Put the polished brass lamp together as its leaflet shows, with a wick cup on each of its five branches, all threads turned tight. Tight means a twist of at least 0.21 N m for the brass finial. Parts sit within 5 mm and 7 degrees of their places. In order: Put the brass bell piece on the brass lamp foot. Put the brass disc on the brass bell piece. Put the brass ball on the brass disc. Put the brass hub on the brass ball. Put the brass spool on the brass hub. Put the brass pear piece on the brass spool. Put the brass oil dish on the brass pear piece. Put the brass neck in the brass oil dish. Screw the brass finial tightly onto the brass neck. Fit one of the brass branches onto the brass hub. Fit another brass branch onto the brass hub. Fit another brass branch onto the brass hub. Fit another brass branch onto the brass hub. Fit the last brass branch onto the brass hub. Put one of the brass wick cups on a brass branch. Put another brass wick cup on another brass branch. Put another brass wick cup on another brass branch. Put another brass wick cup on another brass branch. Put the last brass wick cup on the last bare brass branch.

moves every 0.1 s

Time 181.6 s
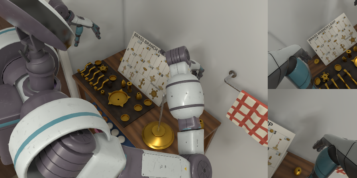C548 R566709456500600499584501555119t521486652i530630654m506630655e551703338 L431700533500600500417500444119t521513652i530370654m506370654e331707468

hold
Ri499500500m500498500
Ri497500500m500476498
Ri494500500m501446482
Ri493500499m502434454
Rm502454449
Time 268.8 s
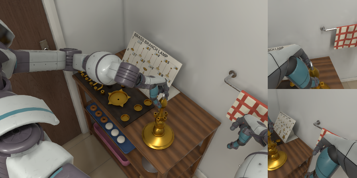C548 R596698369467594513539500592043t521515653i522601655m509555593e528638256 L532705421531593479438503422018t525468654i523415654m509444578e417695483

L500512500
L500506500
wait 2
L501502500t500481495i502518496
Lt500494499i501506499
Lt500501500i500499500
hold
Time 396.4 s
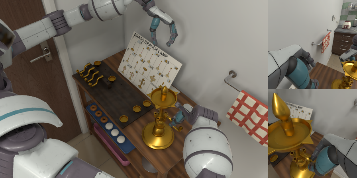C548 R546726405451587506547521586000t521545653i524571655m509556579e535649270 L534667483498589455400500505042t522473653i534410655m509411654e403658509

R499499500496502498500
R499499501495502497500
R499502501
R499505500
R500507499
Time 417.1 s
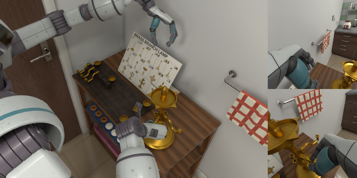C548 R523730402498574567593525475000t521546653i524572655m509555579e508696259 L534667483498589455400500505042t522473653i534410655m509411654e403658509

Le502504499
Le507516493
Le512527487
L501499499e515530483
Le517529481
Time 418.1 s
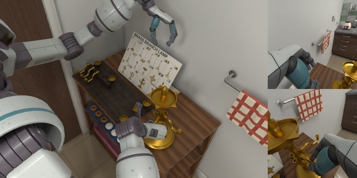C548 R523730402498574567593525475000t521545653i524572654m509555579e508696259 L534667483498589455400500505042t522473653i534410655m509411654e417682492

L501499500e524518471
L501500500501500500500e524516471
Le524514470
L500500500e525512469
Le526509469
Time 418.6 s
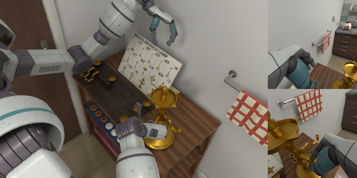C548 R523730402498574567593525475000t522545653i524572654m509555579e508696259 L534667483499589455400501505042t522473653i534410655m509411654e430691477

Le525506470
Le517502479
hold
hold
hold
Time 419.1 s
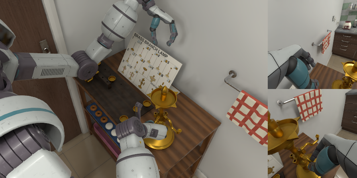C548 R523730402498574567593525475000t522545653i524571654m509555579e508696259 L534667483498589455400500505042t522473653i534410655m509411654e436692468

Lt500501500i500499500
Lt499508502i498490502m499511494
Lt499522502i495475502m498526476
Lt500533500i493468499m499533453
Lt501528497i491475496m500522453
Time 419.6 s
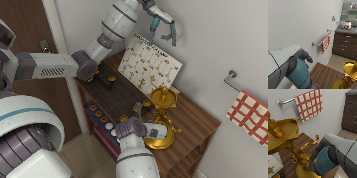C548 R523730402498574567593525475000t522545653i524571654m509555579e508696259 L534667483498589455400500505069t521501655i528380656m507443616e436692468

Lt501519496i493485496m501506468
Lm501500486
Lm500500494
hold
R500501501t503511497i502489497 L496502501500498500500m500500499
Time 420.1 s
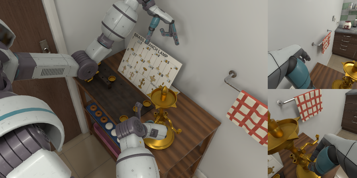C548 R523730402498574567593525475000t521545653i524571654m509555579e508696259 L534667483498589455400500505085t522514652i522370653m508446593e436692468

Rt500501500i500499500 L489506504500494500500e482513508
Rt500499500i500501500 L481513507500488499500e466522516
L474518509499484499500e453528519
Rt501500499i500501499 L472521509499482499500t500497501i500503501e447528520
Rt501500500i500501500 L473520509499483499500e447524519
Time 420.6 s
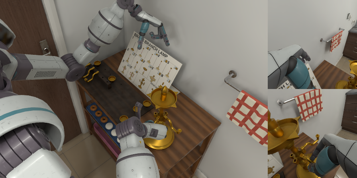C548 R523731402498574567593525475001t521543653i524574654m509555579e508696259 L523675487510590457402501479084t522513652i522372653m508446593e418703476

Rt501496500i500504500 L476519507499483499500t500495502e456524508
Rt500492500i499508500m500499506 L477519507499483498500i500499500
Rt500494500i499506500m500499505 L477519507499483498500t500489503i500506502m500500498
Ri499503500m500499509 L476519507500482499500t500499500i499500500m500500499
R500496498 L476519507500482500500t500498499i499502500m500500501
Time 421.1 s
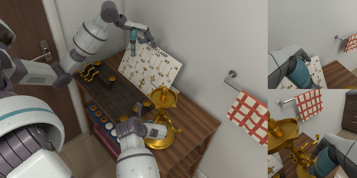C548 R523730402498574567593525475010t521536653i523581655m509554587e508696260 L510685491526589462414504448074t522505654i522375654m508446592e398717475

R500489493m499501505e505488494 L476519508500482500500i500503500m500500501
R503484489m499500503e507481490 L477519507500482499500t500498499i500506500
R507481488m500500503e507478488 L477519507501482499500t500496500i500505500
R517479488m500500503e508474487 L477519507501481499500t500494500i500505500
R530477489499499499500e510469488 L477519507501481500500t500494501i500505501
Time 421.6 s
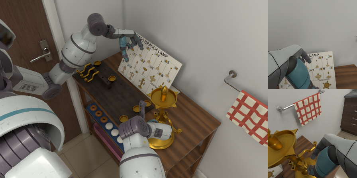C548 R528721397498574567593525475011t521536653i523581655m509554592e511686254 L498695495540588474437505422065t522500653i522384655m508446593e383728466

R541476491499499498500e511467489 L477520507501481500500t500487501i501513501m500500497
R546474492499499498500e511468491 L478519507501481500500t500498500i500501500m501500500
R546474492498499498500e510471493 L478519507501482500500t500498499i500501499m500500501
R546473493498499497500e509474496 L478519507501482500500t499502499
R545472494498499497500 L478518507501481500500t500492500i500509500m500500498
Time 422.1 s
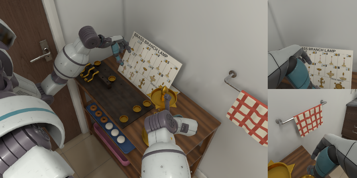C548 R553707393500576565595520476011t521536653i523581655m508554592e516670250 L486704500547588490467507406056t521494653i522390655m508446593e372737455

R545474494498499497500 L478520507501481500500t500498500i500501500m500501500
R545473495498498496500 L479520507501482500500t500496500i500502500m500500501
R545472495498498496500 L479519507502482500500t499500500m500500501
R544471496498499496500 L479519508502482500500t500491500i500510500m500500498
R544472496498499496500 L479520508501482500500t500499500i499501500m500499500
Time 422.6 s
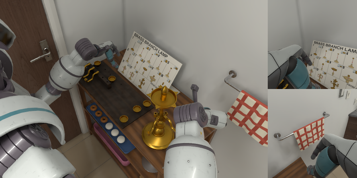C548 R577693390502579561597514479011t521536653i523581655m508554592e520664252 L474714505549587508500509400044t521486653i522398655m509446592e365743442

R544471496498498495500 L479519508501482501500t500498500i499501500m500500501
R543471496498498495500 L479519507501483501500t500497500i500502500m500500501e492505484
R543471495498499495500 L480520507501483501500e487503491
R543471495498499495500 L480520508501483500500t500496500i500504500e489503490
R543472495498499496500 L480519508501484500500t500496500i500505500e494504486
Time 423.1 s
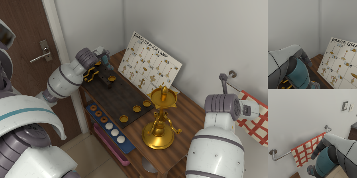C548 R600677388506581558598505482011t521536653i523581655m508554592e525663258 L462724509544586524531511406039t521483653i521401655m509446593e360746433

R541474494499499496500 L479520508501484501500t500496500i500505500e491503492
R537478493499499496500 L480520508501484501500t500496500i500505500e491502495
R527483494499499497500 L480520508501485501500t500496500i500506500e495502491
R516490497 L480520507501485501500t500496500i501506500e494502493
R507495498500500498500 L480520507501485501500t500496500i501506500e491500500
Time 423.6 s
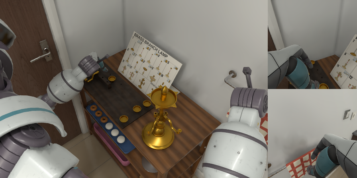C548 R615668385508582557599501484011t521536653i523581655m508554592e529662264 L451735514535586537556513418029t521476653i522409655m509446593e356747428

R502499499 L480520507501486500500t500496500i501506500e489499504
L480520507500487500500t500496500i500505500e493500499
L480520507500487501500t500496500i500506500e497502492
L481520507501487501500t500495500e500502490
L480522507501487501500t500495500i500504500
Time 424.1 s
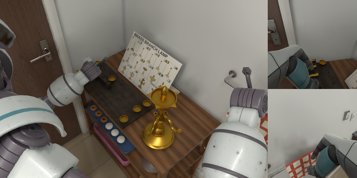C548 R615668385509582557599500484011t521536653i523581655m508554592e529662263 L439746518524585546574514434018t521470653i523418655m509446593e352748426

L478525508500487501500t500495500i500502500
L479524508500488500500t500498500i500502500
L483522506501489500500t500493498i501507498m500500498
L489515504501492501500t500498500i500500499m500500501e501500497
L496507502i500498500m500500501
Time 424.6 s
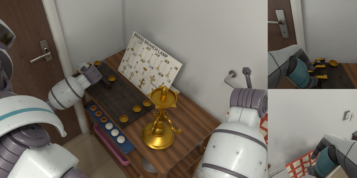C548 R615668385509582557599500484011t521536653i523581655m508554592e529662263 L430756521515585550585515449010t521464653i523422654m509446593e352749421

hold
hold
hold
hold
L500506500
L500512500499500500500
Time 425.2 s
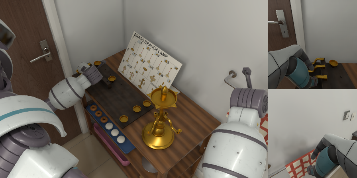C548 R615668385509582557599500484011t521536653i523581655m508554592e528662263 L430757521515585550585515449012t521465653i523419655m509446593e352749421

L500517500499499499500
L500517501
L501515502
L501511502
L500506501
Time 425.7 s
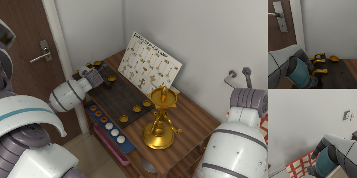C548 R615668385509582557599500484011t521536653i523581655m508554592e528662263 L430765522515585550585514450012t521465653i523419655m509446593e353749419

L500502500
hold
hold
L500501500500500501500t500497500i500502500
Lt500496499m500500499
Lt500498500i499500500m500500499
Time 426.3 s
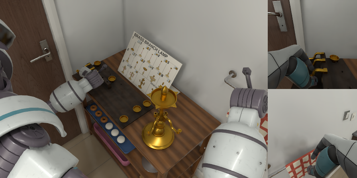C548 R615668385509582557599500484011t521536653i523581655m508554592e528662263 L430766522515586550585515450009t521463653i523421655m509446593e353749419

L501500500t500496500i500502500m499500500
Li501504500m500500501
L500500500t500495500
Lt500495500i500504500
Lt500496500i500504500
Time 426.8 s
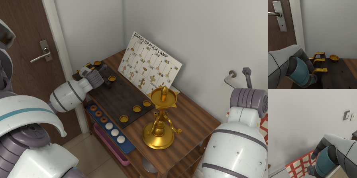C548 R615668385509582557599500484011t521536653i523581655m508554592e528662263 L430766522515586550585515450001t522457654i524425655m509446593e353749419

Lt500501500i500504500
Li501504500
Lt500496499i500501500m500500499
Lt501491498i501504499m500500497
Lt501487497i501507497m500501496
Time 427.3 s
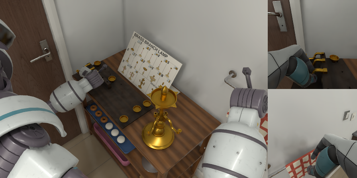C548 R615668385509582557599500484011t521536653i523581655m508554592e528662263 L430766522515586550585515450000t522456653i524428655m509446591e353749419

Lt501490497m500500496
Lt500490497i501509497m500500496
Lm500500496
Lm500500496
Lt501490497m500500496
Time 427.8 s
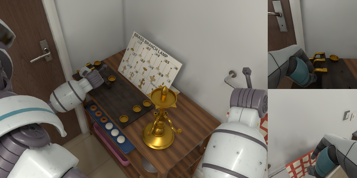C548 R615668385509582557599500484011t521536653i523581655m508554592e528662263 L431766522515586550585515450000t521455653i524428655m509446585e353749419

Lt502488497i502511497m500500496
Lt502481494i503517494m500500496
Lt502479493i503520493m500499497
Lt502479492i503521492m500499498
Lm500499498
L500498500
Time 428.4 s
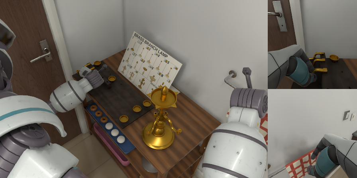C548 R615668385509582557599500484011t521536653i523581655m508554592e528662263 L430766522515586550585515450000t521454653i524428655m509445580e353749419

L500495500e500500504
L499494500e499500504
Le500500502
hold
L500499499
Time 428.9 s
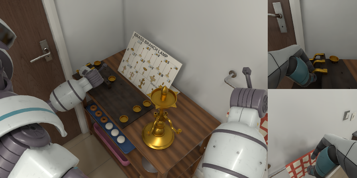C548 R615668385509582557599500484011t521536653i523581655m508554592e529662263 L430764522514586550585515450000t521454653i524428655m509444579e353749420

hold
L500497499
L499491499
L499485499
L499481499
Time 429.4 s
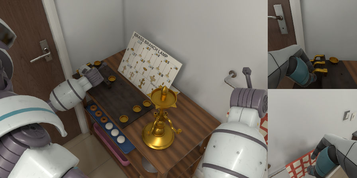C548 R615668385509582557599500484011t521536653i523581655m508554592e529662263 L430761522514586550585515450000t521454653i524428655m509444579e353749421

L500478498500501500500e501498507
L505471496500505500500t504479493e500498511
L512464494500509500500e501497513
L522461490499513501500e506497514
L531460488500515501500e511496516
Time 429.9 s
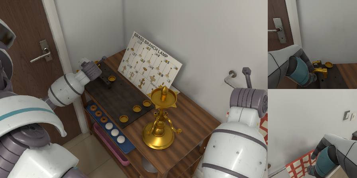C548 R615668385509582557599500484011t521536653i523581655m508554592e529662263 L436744519520586547578515440000t521454653i524428655m509444579e354748426

L537465485500517500500e512497516
L538468484500518500500e512497516
L538471484500519500500e512496516
L537473485499519500500e511495515
L535476486499519500500e510495514
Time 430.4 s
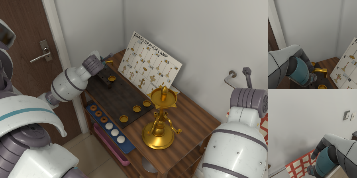C548 R615668385509582557599500484011t521536653i523581655m508554592e529662263 L456728511533586538555515418000t521454653i524428655m509444579e361746434

L534478486500520499500e508496514
L532482485500520499500e506496514
L531483485500519500500e507496514
L530482486500519500500e507494514
L529485486499520499500e505494514
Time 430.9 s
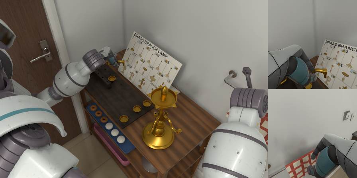C548 R615668385509582557599500484011t521536653i523581655m508554592e529662263 L474718502543587524523516404000t521454653i524428655m509444579e366743442

L527486486499520499500e504494515
L526487486500519500500e505494515
L526488487500519500500e505493515
L526489486499519499500e504493515
L525490486499519499500
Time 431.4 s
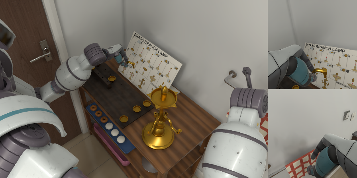C548 R615668385509582557599500484011t521536653i523581655m508554592e528662263 L489711494548587508488515402000t521454653i524428655m509444579e369739450

L524492485500520499500
L523492485500520499500t505479492
L522493485499519500500
L522494485499519500500
L522495485500519499500
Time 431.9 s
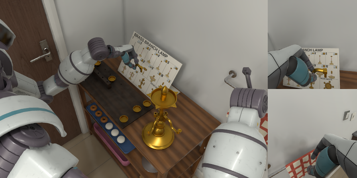C548 R615668385509582557599500484011t521536653i523581655m508554592e528662263 L502708485547588490455515412000t522454653i524428655m509444579e373735458

L521496485500519499500
L520497484499519499500
L519498483499519500500
L519499483499519500500
L519499484499519499500e508489516
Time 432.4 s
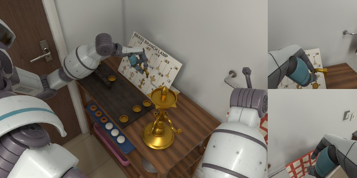C548 R615668385509582557599500484011t521536653i523581655m508554592e529662263 L512706476541588475428514433000t522454653i524428655m509444579e377730466

L519501483499519499500
L518502482500519499500
L517501483500519499500
L517503482499519500500
L517504482499519500500
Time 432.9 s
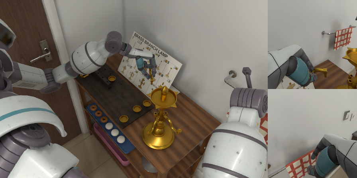C548 R615668385509582557599500484011t521536653i523581655m508554592e529662264 L521707466530588463409515462000t522454653i524428655m509444579e384724472

L517504482499519500500
L517504482499519500500
L517504482499519499500
L516505482500519499500
L516506482500518500500
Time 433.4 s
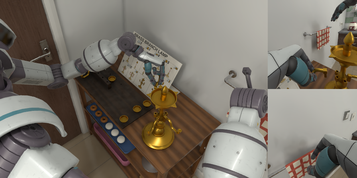C548 R615668385509582557599500484011t521536653i523581655m508554592e529662264 L530710455515588455401515496000t522454653i524428655m509444579e395718475

L516506481500518500500
L516507481500519500500
L516507480499519500500
L517506481500518500500e530483498
L517507480500519500500e529478503
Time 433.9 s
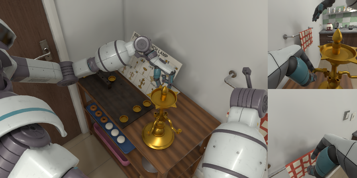C548 R615669385509582557599500484011t521536653i523581655m508554592e529662264 L538714445499588452406515530000t522454653i524428655m509444579e410711473

L516507481500519499500e531478499
L516508481500518500500
L517507479500518500500
L518508479500518500500
L518509479501518499500
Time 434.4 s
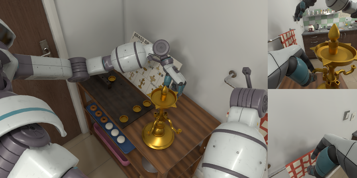C548 R615668385509582557599500484011t521536653i523581655m508554592e529662264 L546718434483587455422516560000t522454653i524428655m509444579e429701468

L516509480501517499500
L508509485500512500500
L501509492500506500500
L499505497
hold
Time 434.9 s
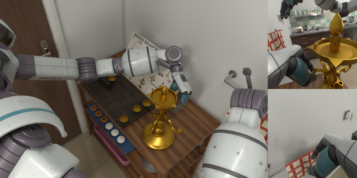C548 R615669385509582557599500484011t521536653i523581655m508554592e529662263 L550723427475588459435516574000t522454653i524428655m509444579e439695462

L500499500501500500500
hold
L500501500
L501502501
L501504502
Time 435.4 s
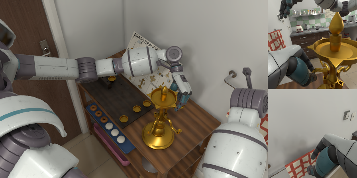C548 R615669385509582557599500484011t521536653i523581655m508554592e529662263 L550723427475588459435516574000t522454653i524428655m509444579e439695462

L501505501
L500505500
L500505500
L500504500
hold
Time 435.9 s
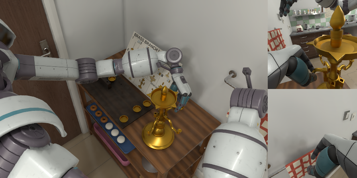C548 R615668385509582557599500484011t521536653i523581655m508554592e529662263 L550726428475588459435516574000t522454653i524428655m509444579e439696461

hold
hold
Lt505480493
L500502500
L500504500
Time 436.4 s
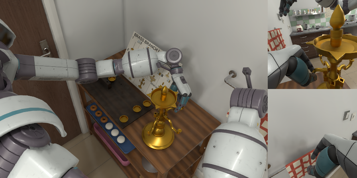C548 R615668385509582557599500484011t521536653i523581655m508554592e529662263 L550726428475588459435516574000t522454653i524428655m509444579e439696461

L500506500
L500506500
L500506500
L500505500
L500504500
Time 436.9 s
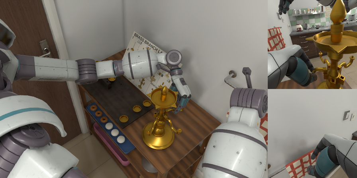C548 R615668385509582557599500484011t521536653i523581655m508554592e529662263 L550729428475588459435516574000t523454653i524428655m509444579e439696460

L500499500
hold
hold
hold
hold
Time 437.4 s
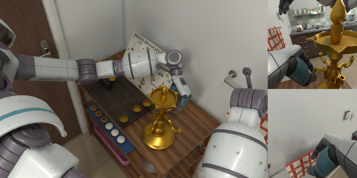C548 R615668385509582557599500484011t521536653i523581655m508554592e529662263 L550729428475588459435516574000t523454653i524428655m509444579e439696460

hold
L500500499500500499500t503480493
L499499500500500496500
L498498500500500493500
L498500500500500494500
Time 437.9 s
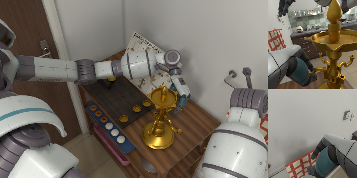C548 R615669385509582557599500484011t521536653i523581655m508554592e529662263 L550729428480589460436519574000t523454653i524428655m509444579e437699461

L499503500
L500504500
L500504500
hold
hold
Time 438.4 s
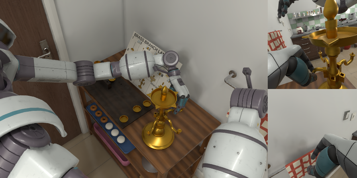C548 R615668385509582557599500484011t521536653i523581655m508554592e529662263 L550730428482590460436521574000t523454653i524428655m509444579e436700461

hold
L500500499t501490497i502511496
Lt501500500i500501500
Lt500501500i500499500
hold
